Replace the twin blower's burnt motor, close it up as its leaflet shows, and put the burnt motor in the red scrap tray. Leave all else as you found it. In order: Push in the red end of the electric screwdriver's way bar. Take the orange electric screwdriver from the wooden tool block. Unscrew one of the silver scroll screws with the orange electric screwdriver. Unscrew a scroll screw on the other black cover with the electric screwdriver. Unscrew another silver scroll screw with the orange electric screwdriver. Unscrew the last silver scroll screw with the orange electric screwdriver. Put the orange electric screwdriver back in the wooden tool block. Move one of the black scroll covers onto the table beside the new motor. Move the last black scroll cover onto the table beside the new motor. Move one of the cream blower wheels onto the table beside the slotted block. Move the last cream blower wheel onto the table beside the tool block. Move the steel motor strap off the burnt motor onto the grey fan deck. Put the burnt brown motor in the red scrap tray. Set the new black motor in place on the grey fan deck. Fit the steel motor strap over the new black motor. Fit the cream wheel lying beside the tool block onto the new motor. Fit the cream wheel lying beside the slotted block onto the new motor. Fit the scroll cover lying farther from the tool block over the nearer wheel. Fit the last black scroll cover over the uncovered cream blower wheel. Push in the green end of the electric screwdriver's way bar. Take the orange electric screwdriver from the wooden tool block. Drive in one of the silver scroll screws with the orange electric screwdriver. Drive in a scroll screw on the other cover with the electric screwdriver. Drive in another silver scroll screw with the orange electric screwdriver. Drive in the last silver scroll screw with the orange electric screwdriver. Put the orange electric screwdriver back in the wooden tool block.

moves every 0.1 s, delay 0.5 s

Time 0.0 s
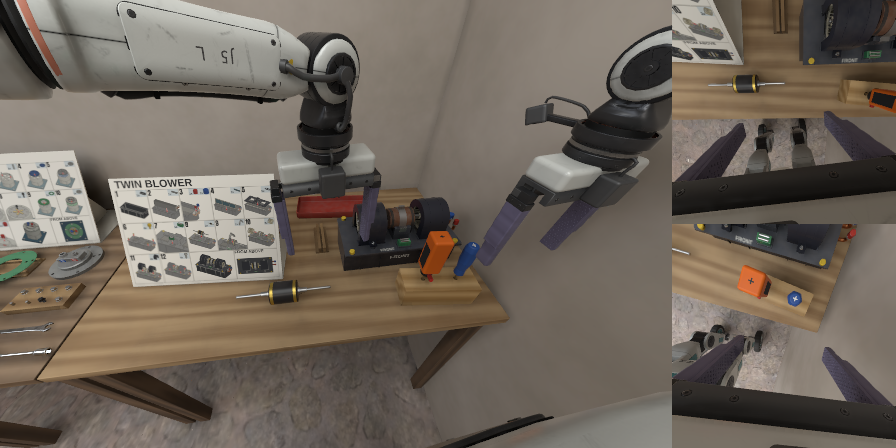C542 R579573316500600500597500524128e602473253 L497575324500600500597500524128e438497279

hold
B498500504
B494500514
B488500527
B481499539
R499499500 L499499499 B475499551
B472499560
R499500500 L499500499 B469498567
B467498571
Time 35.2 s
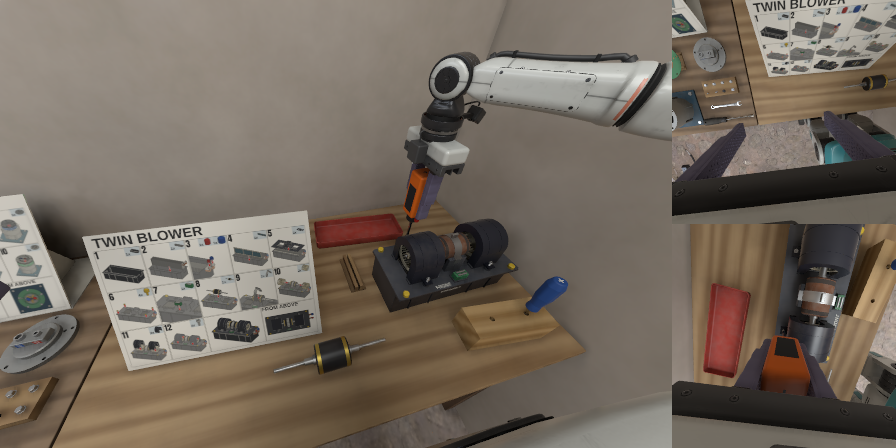C541 R548581356500600500526500403042e601515303 L406545275500600500597500524128e371506216

hold
hold
hold
hold
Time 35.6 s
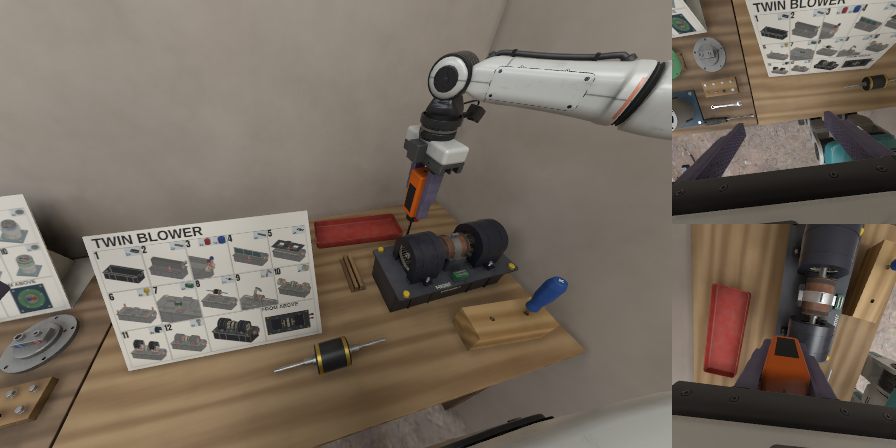C541 R548581356501600500526500403042e600515303 L406545275500600500597500524128e371506216

hold
hold
R500503500
R501496500
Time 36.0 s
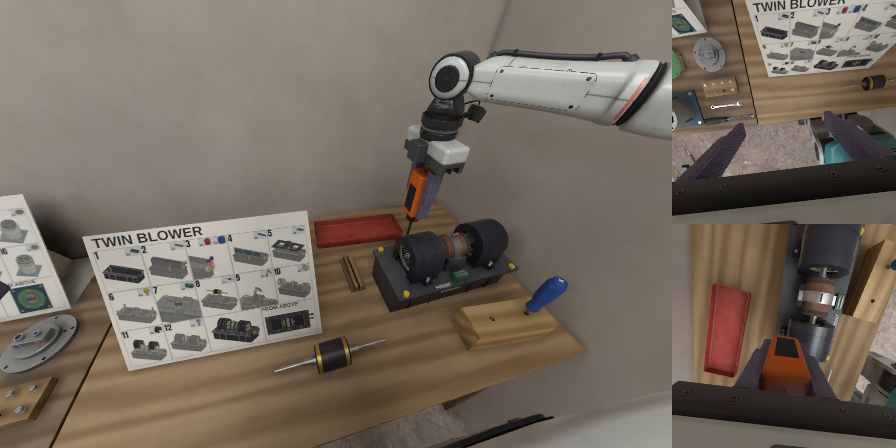C541 R548581356500600500526500403042e601515303 L406545275500600500597500524128e371506216

R504486502
R508477504
R522482511
R536492519
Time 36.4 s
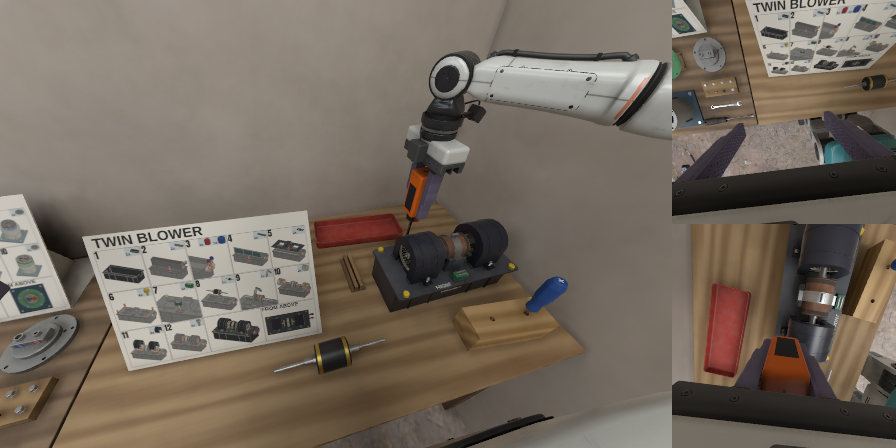C541 R548581356500600500526500403042e601515303 L406545275500600500597500524128e371506216

R544498521e509502494
R547499518e509501494
R549498513e512504492
R550500508e514505491
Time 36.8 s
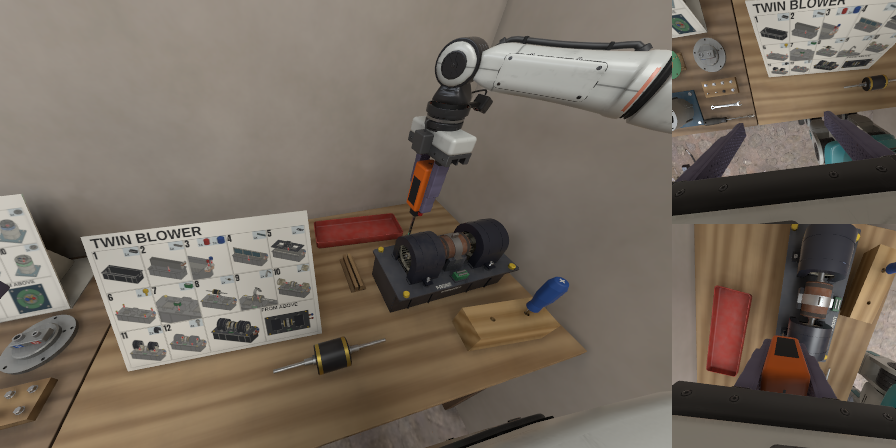C542 R550576357500600500526500403042e601514302 L406545275500600500597500524128e371506216

R547502505
R541505502
R525512501
R509517500
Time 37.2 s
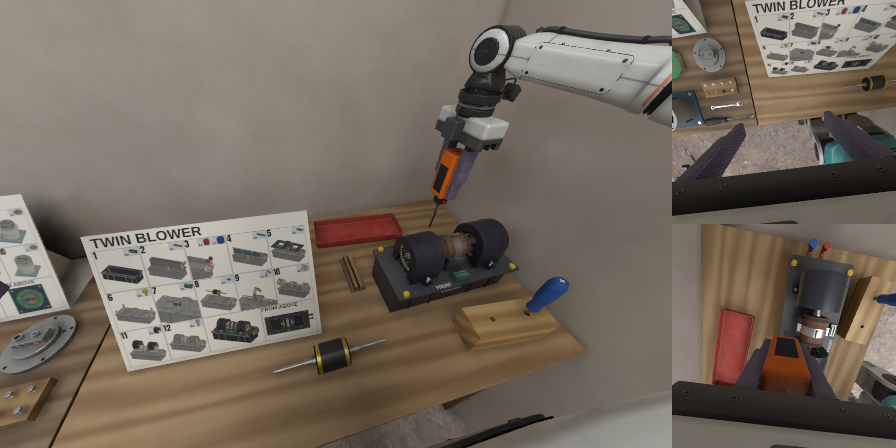C542 R568574365500600499526499403042e604515300 L406545275500600500597500524128e370506215

R501516500
R500513500
R499510500
R500508500
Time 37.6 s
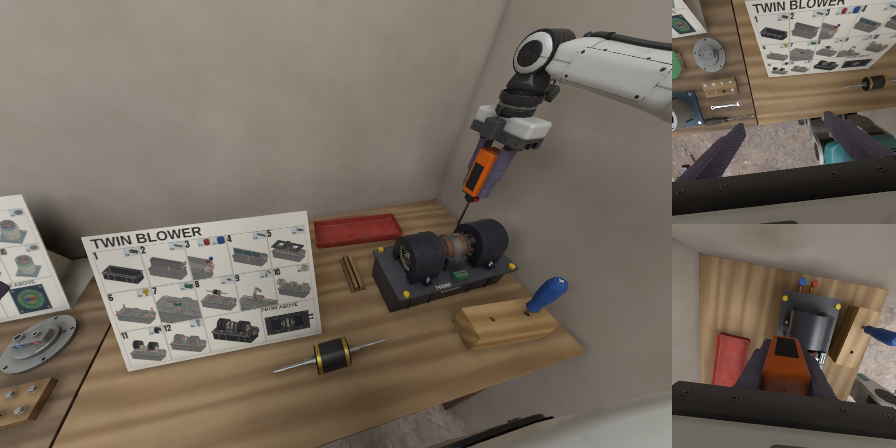C542 R588576367500600500526500403042e610518296 L406545275500600500597500524128e370506216

R500509500
hold
R500508501
hold
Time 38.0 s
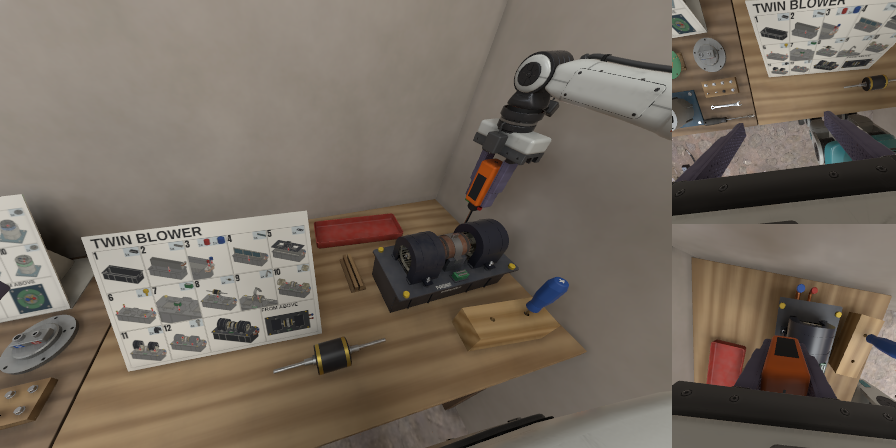C542 R591583367500600500526500403042e612521295 L406545275500600500597500524128e370506216

hold
R500508500500500500500
hold
R501508501
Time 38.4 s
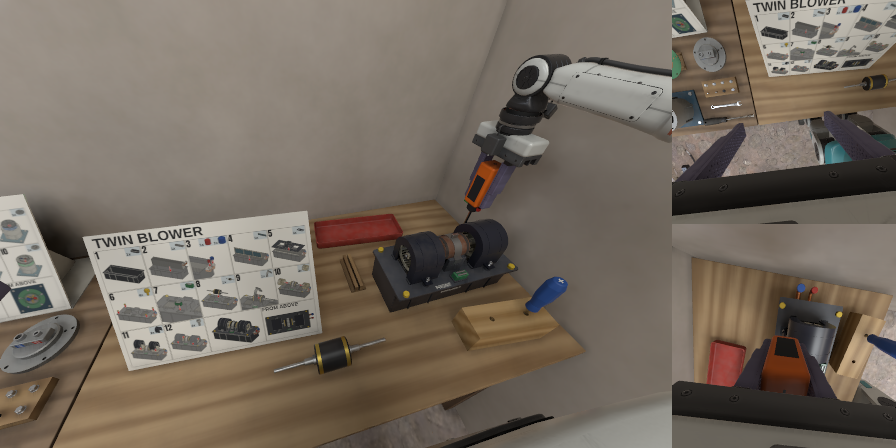C541 R591583368500600500526500403042e612521296 L406545275500600500597500524128e371506216

R501507501
hold
hold
R500506500
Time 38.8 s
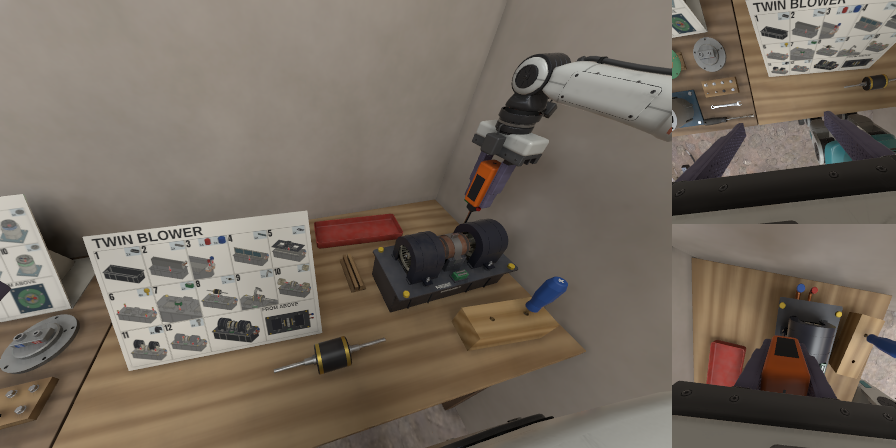C541 R591582368501600500526500403042e612521296 L406545275500600500597500524128e371506216

hold
R501505501
hold
hold
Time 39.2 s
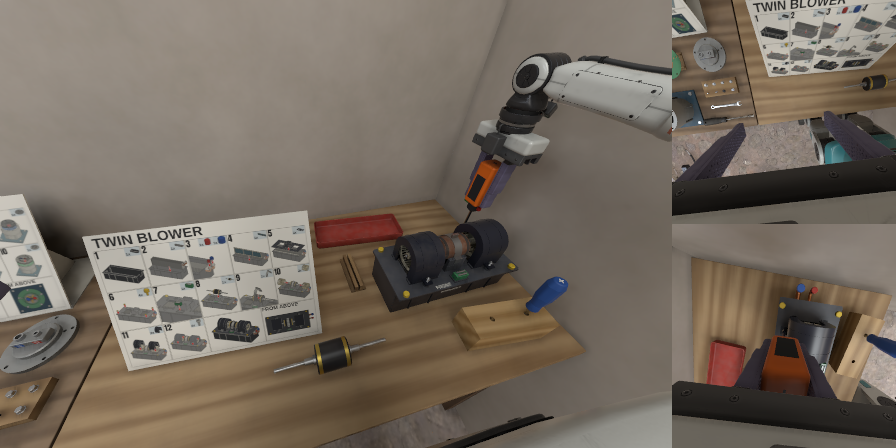C541 R591582368501600500526500403042e612521296 L406545275500600500597500524128e371506216

R500505500
hold
hold
R501505501
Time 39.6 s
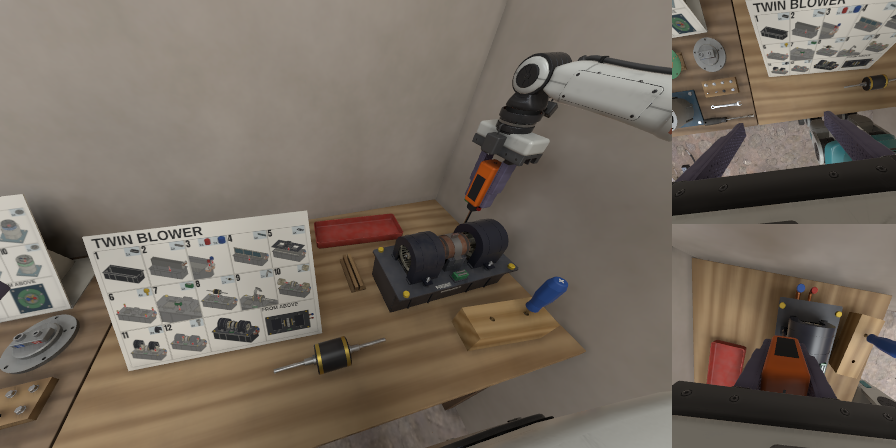C541 R591582368501600500526500403042e612521296 L406545275500600500597500524128e371506216

hold
hold
R500506500
hold
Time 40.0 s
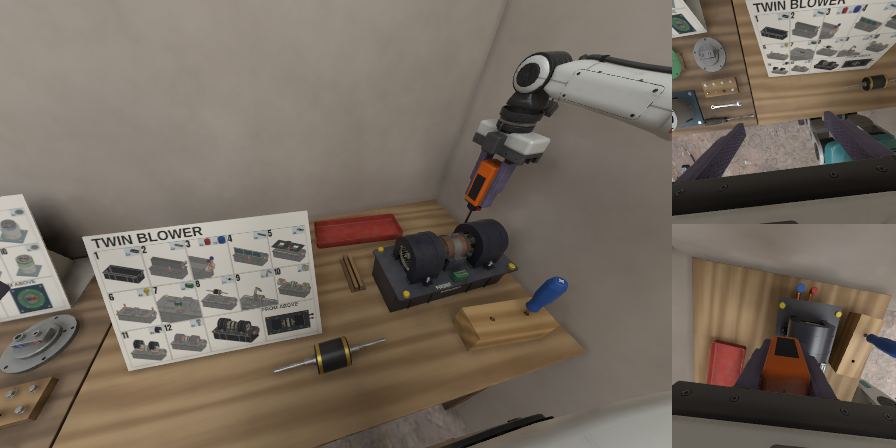C541 R591582368501600500526500403042e612521296 L406545275500600500597500524128e371506216

hold
hold
hold
hold
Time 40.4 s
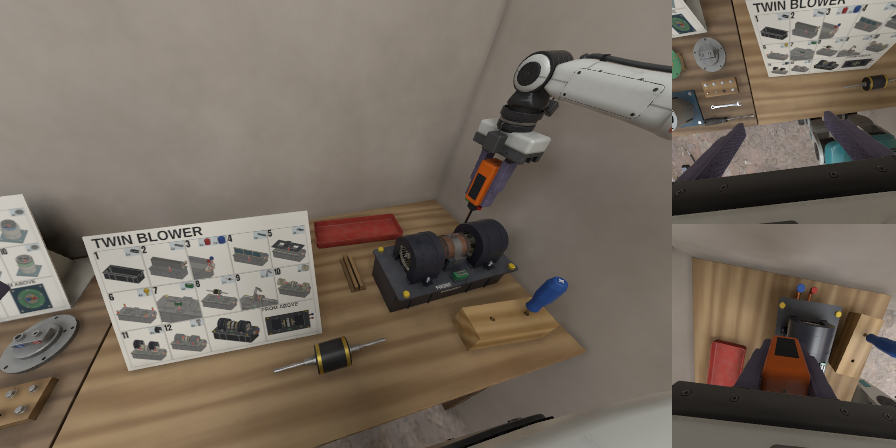C541 R591582368500600500526500403042e612520296 L406545275500600500597500524128e371506216

hold
hold
hold
hold
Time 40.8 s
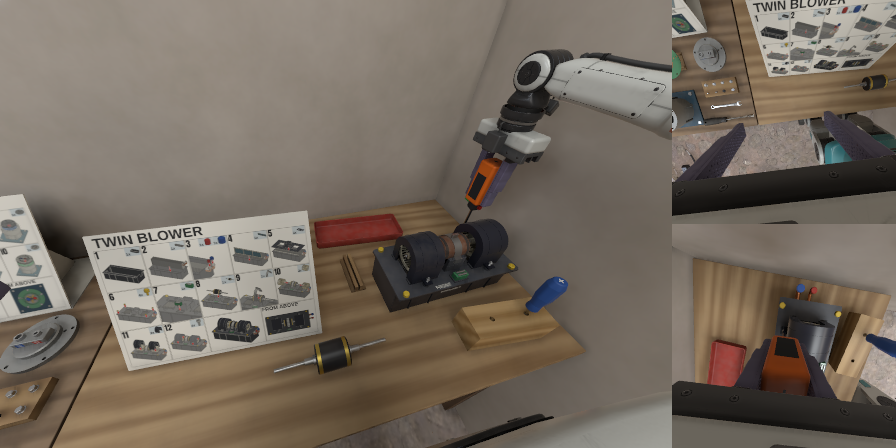C541 R591581368501600500526500403042e612520296 L406545275500600500597500524128e371506216

hold
hold
hold
R501504500
